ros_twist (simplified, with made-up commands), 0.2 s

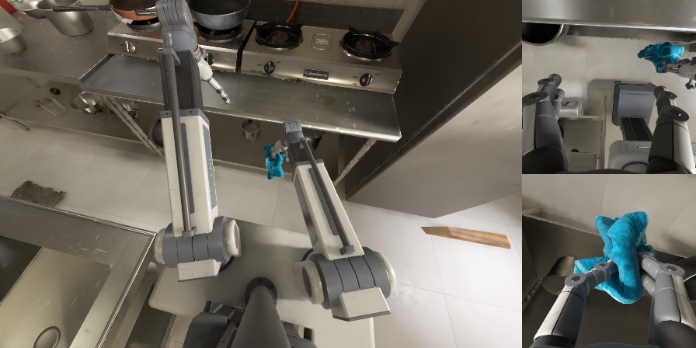R 558 21 651, 19 9 -98, -33 94 2, 6, tips 0 7 141, 12 29 146, -12 31 146. L 525 325 970, 12 0 -99, 0 -100 0, 126, tips 0 75 145, 12 -74 147, -12 -74 147. Camera 25 14 1400, 47 10 -88, 21 -98 0

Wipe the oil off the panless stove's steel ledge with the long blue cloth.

right_twist: {linear: {x: -0.019, y: -0.060, z: 0.227}, angular: {x: 0.01, y: -0.04, z: -0.13}}
right_gripper: {position: 0.000}
right_thumb: {thumb_x: 0.000, thumb_y: 0.000, thumb_z: 0.000}
right_index: {index_x: 0.000, index_y: 0.000, index_z: 0.000}
right_middle: {middle_x: 0.000, middle_y: 0.000, middle_z: 0.000}
left_twist: {linear: {x: 0.000, y: 0.000, z: 0.000}, angular: {x: 0.00, y: 0.00, z: 0.00}}
left_gripper: {position: 0.126}
left_thumb: {thumb_x: 0.000, thumb_y: 0.000, thumb_z: 0.000}
left_index: {index_x: 0.000, index_y: 0.000, index_z: 0.000}
left_middle: {middle_x: 0.000, middle_y: 0.000, middle_z: 0.000}
